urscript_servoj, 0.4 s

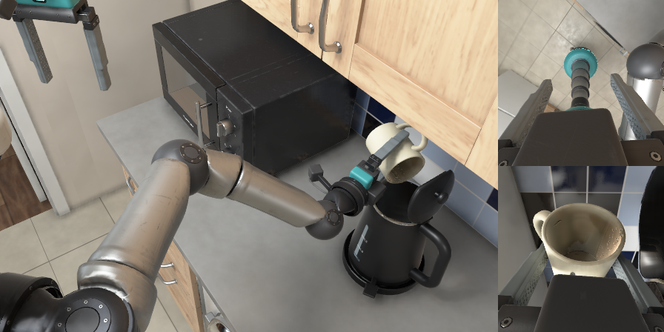R joints 90 -3 120 88 22 -59 -32, 554 -540 1196, 84 -54 3, 7 6 -100, 77. L joints 149 1 -112 59 149 -107 55, 338 -36 1453, 0 0 -100, 0 -100 0, 80. Torso joints 395. Camera -172 -398 1861, 68 14 -72, 20 -98 -1
servoj([1.5671, -0.0575, 2.0912, 1.5402, 0.3838, -1.0308, -0.5564]) # right
rq_move(8) # right
servoj([2.5976, 0.0236, -1.9626, 1.0298, 2.6091, -1.8625, 0.9513]) # left
rq_move(0) # left
set_torso([0.395])

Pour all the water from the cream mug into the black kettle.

servoj([1.5934, -0.1266, 2.0029, 1.5390, 0.2049, -0.8493, -0.6534]) # right
rq_move(39) # right
servoj([2.5983, 0.0271, -1.9626, 1.0378, 2.6093, -1.8580, 0.9535]) # left
set_torso([0.396])
